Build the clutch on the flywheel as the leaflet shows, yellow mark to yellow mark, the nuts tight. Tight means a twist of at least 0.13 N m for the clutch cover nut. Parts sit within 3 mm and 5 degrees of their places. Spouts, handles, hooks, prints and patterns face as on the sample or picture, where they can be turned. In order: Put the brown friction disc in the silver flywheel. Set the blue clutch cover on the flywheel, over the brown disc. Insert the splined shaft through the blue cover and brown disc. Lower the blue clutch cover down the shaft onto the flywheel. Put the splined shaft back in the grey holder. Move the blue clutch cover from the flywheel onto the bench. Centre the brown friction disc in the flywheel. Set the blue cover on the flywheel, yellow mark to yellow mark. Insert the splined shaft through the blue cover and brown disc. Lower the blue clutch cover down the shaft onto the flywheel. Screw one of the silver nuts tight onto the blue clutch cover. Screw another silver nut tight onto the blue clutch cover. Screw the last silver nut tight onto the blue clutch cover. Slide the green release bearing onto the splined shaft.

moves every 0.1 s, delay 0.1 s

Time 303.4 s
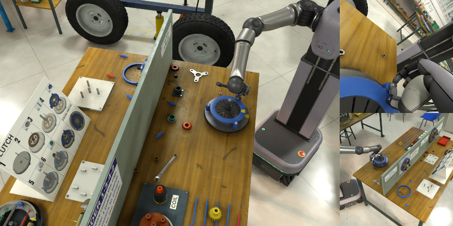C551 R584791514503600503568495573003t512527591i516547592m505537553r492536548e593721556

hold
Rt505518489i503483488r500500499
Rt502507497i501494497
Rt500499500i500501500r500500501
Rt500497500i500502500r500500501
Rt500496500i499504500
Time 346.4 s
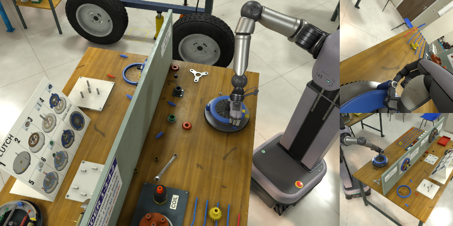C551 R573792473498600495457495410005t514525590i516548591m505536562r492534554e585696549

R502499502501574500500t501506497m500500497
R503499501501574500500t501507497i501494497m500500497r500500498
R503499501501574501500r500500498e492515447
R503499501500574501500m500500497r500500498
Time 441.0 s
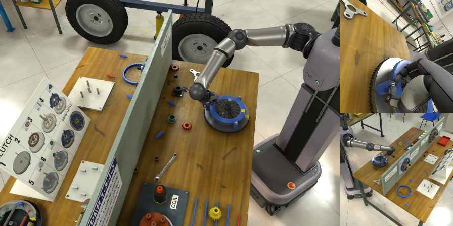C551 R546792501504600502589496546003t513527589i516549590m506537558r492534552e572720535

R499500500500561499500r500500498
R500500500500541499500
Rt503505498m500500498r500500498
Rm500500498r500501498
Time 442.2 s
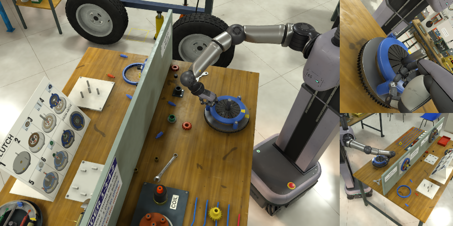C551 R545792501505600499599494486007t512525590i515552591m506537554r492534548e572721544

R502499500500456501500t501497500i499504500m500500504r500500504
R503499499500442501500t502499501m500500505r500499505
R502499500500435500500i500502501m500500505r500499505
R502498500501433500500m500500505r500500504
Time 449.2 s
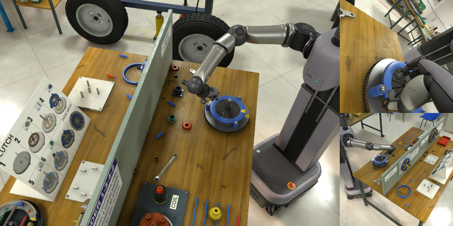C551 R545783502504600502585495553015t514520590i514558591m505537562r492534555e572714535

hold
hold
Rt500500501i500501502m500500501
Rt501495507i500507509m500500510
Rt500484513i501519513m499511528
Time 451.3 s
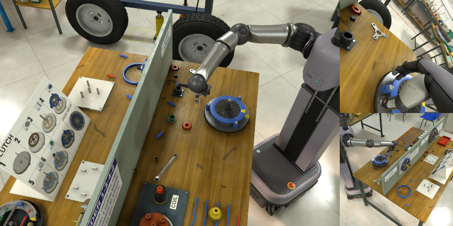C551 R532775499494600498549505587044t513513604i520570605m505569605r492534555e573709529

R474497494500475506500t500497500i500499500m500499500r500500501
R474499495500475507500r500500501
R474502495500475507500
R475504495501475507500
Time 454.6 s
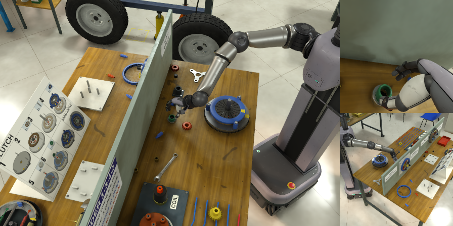C551 R501800493471595487440493580046t513510604i520569605m505568605r492534556e573720526

R501516500
hold
R501503500
R501500500
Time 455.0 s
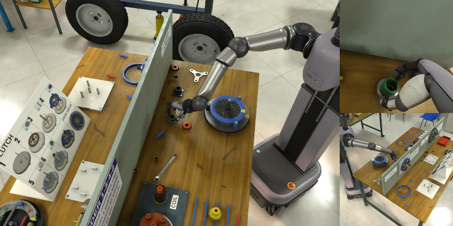C551 R501805493471595487440493580046t513510604i520569605m505568605r492534556e573723524

hold
hold
Rt500506500i500495500m500495500
hold
Ri500495500m500495500
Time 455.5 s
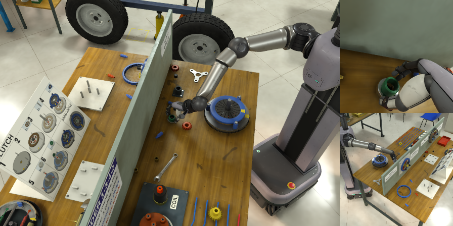C551 R501805493471595487440493580039t513514604i520565605m505565605r492534556e573723524

Rt500504500i500495500m500495500
Rt500504500i500495500m500495500
Rt500504500i500495500m500495500
Rt500504500i500494500m500500499
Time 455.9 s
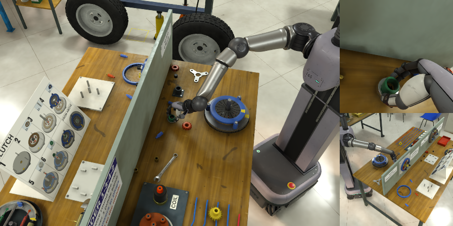C551 R501805493471595487440493580030t513517605i520560605m505561606r492534556e573723524

Rt500499500i500494500m500501500
Rt500502499i500498499m500498499
Rt500508498i499497498m500495499r500500499
Rt501514497i499496498m500493498r500500497
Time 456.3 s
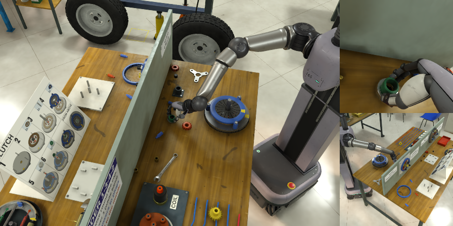C551 R501805493471595487440493580029t513517604i520558605m505559605r492534555e573723524

Rt501514497i499494498m500493498
Ri499494499
Rr500500498
Rr500500498
hold
R501497500r500500498
R501493500
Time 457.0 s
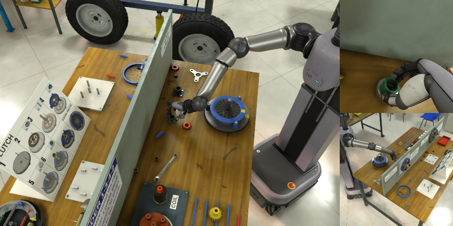C551 R501805493471595487440493580029t513517604i520557605m505559605r492534551e573723524

R501486500
R501476499i499493499r500501498
R502465499
R502455499e498474516
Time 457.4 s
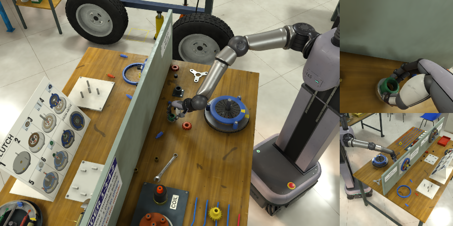C551 R501801493471595487440493580026t513518604i520558605m505557604r492534549e573719526

R502457500
R501469500r500501499
hold
hold
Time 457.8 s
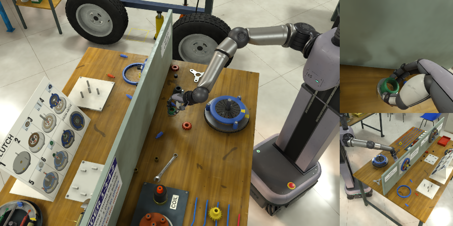C551 R501789493471595487440493580026t512518604i519557606m505557604r492535548e572713530

hold
hold
R516484498
R530470496
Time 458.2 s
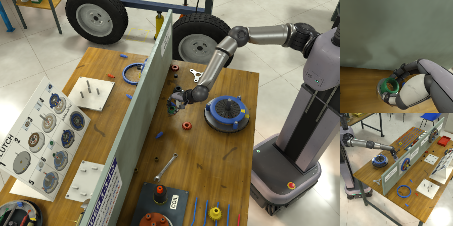C551 R501789493471595487440493580026t512518604i519557606m505557604r492536547e572712530

R545461495
R553461496
R558466497
R561471498
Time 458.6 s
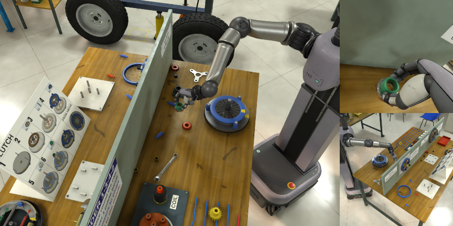C551 R514778492471595486440493580026t512518604i519557606m505557604r492536547e574701538

R563476499
R564479501
R565483502
R566485504
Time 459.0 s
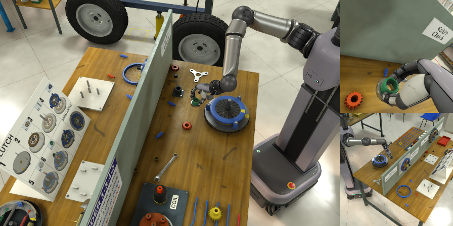C551 R533771492470595486440493580026t512518604i519557606m505557604r492536547e576694543

R567488506
R567490508
R566492510e504493504
R563493511
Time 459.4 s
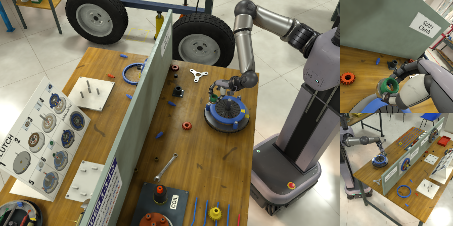C551 R554767494470595486440493580026t512518604i519557606m505557604r492536547e578690545

R546496509
R527497505
hold
R504499500
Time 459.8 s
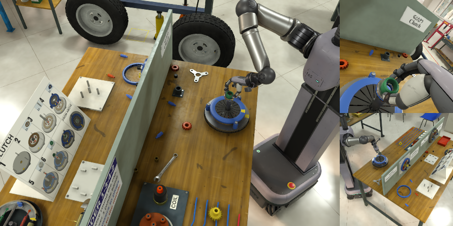C551 R567766497470595486440493580026t512518604i519557606m505557604r492536547e579689545

Ri500493498m500496500
hold
hold
hold
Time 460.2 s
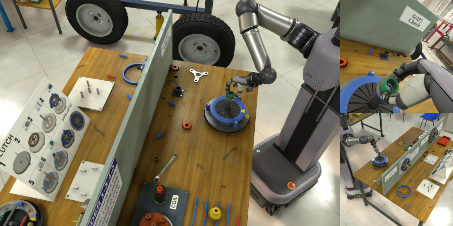C551 R568766497471595487440493580026t512518604i520557606m505557605r492536547e579689545

R501499498
hold
hold
R502499499
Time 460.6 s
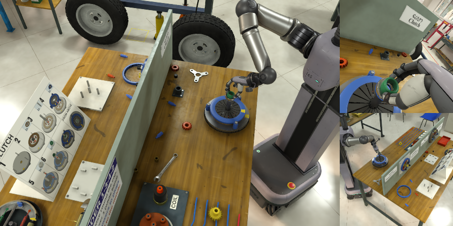C551 R568766496471595487440493580026t512518604i520557605m505557606r492536547e579689545

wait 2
Rt503513498m499495498
R501502499
R501507500
R501511500
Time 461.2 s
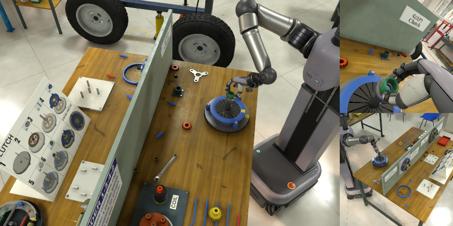C551 R568767496471595487440493580026t514518605i520557606m505557605r492536547e578690544

R502512500
R502512500
R501512499
R501513499
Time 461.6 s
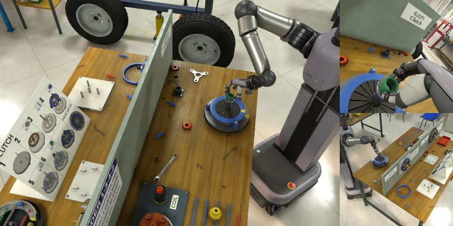C551 R568771497471595487440493580026t514518605i520557606m505557605r492536547e577691542

R501517499
R501520499t500513497i498492498m501496499
R501522499
R501523499
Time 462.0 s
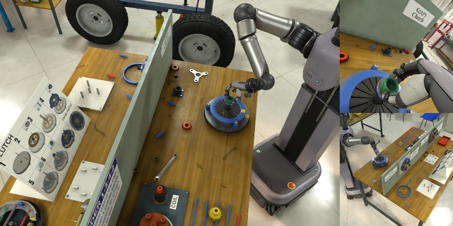C551 R568776497471595487440493580026t513519605i520557606m505557605r492536547e576695539

R501523499
R501520500
R501517500
R501511499
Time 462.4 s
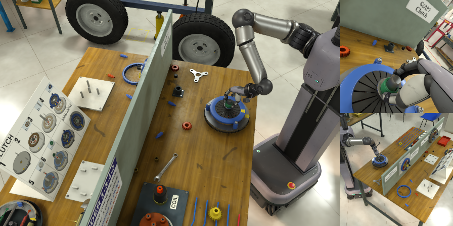C551 R568784497471595487440493580026t512519605i519558605m506557605r492536547e575698536

R502506499
hold
hold
R501499499
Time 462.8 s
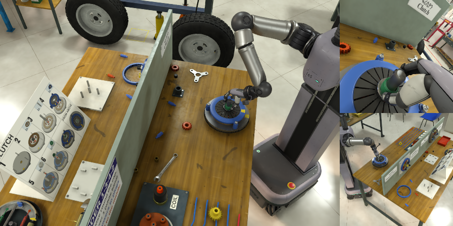C551 R568786497471595487440493580026t512519605i519558606m506557605r492536547e574699535

hold
Rt502509498i500494498m500497498
Rt501503500i500498500m500499500
Rt500499500i500501500m500501500
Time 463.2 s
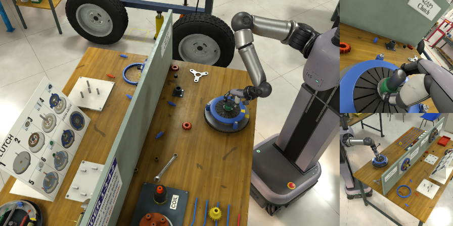C551 R568786497471595487440493580027t512518605i520558605m506558605r492536547e574699535

Rt500498500i499502500m500502500
Rt500497500i499503500m500503500
Rt500496500i500504500m500504500
Rt500489500i500512500m500512500r500499504
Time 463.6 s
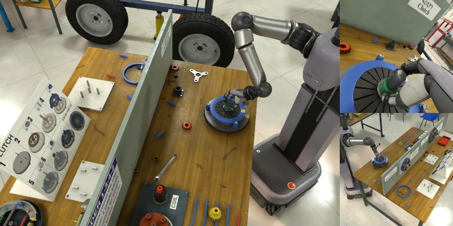C551 R568786496471595487440493580033t512515605i519561606m506561605r492536547e574699535

Rt500483500i501519500m500519500r500498505
Rt501477499i500521500m500524500r500498505
Ri500515499m500519500r500499504
Ri500510498r500500503
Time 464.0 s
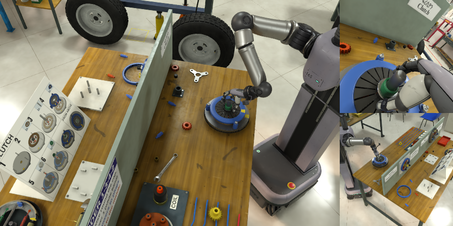C551 R568786496471595487440493580074t512496605i520582606m506582606r492534552e574699535

hold
hold
Rr500500501
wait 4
R501498500
R501493500
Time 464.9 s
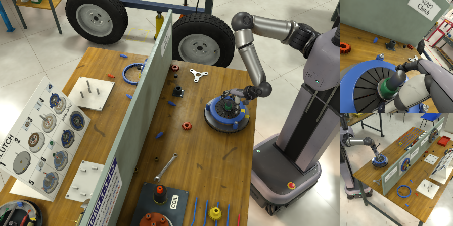C551 R568786496471595487440493580081t513490603i520587605m506589605r492534555e574699535

R501485499
R501474499e504487513
R501463499e507481517
R502455499e509479521
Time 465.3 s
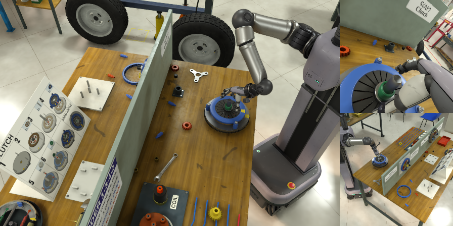C551 R568779496471595487440493580081t513490603i520587605m506589605r492534555e576696539

R504450498
R509449496
R515449493e516468507
R523449490e519463498
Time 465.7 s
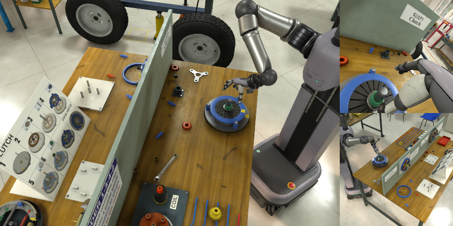C551 R570764496471595486440493580081t513490603i520587605m506589605r492534555e579688544

R527452488e522461493
R522465490e518470493
R513480494500500500500
hold
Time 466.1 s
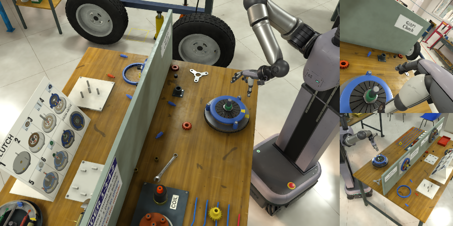C551 R577751493471595487440493580081t513490603i520587605m506589605r492534555e585678542

hold
hold
R501500499
hold
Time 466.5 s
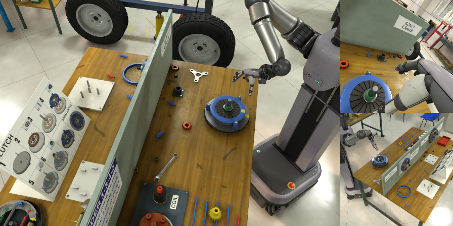C551 R577751493471595486440493580081t513490603i520587605m506589605r492534555e586677542

hold
hold
hold
hold
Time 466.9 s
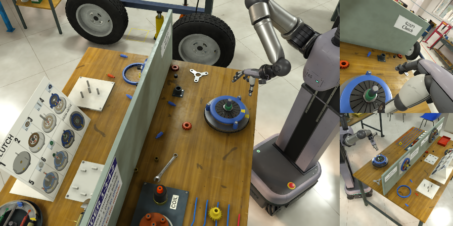C551 R577751493471595486440493580081t513490603i520587605m506589605r492534555e586677542

hold
hold
hold
hold
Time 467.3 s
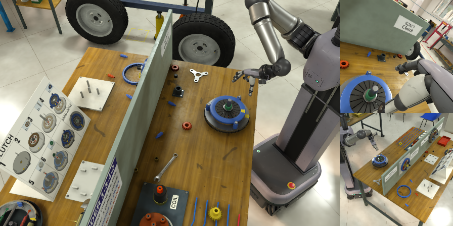C551 R577751493471595486440493580081t513490603i520587605m506589605r492534555e586677542

done
